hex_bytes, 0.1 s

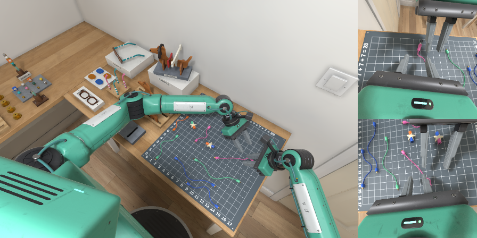R 263 773 305, -47 82 33, 58 0 81, 25. L 263 774 371, 48 69 -54, -74 -1 -67, 45. Base. Camera 1637, -2 83 55, 100 3 0

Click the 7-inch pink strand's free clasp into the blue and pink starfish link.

8617D484E894881766C5E7977E97928527877B5962800800800
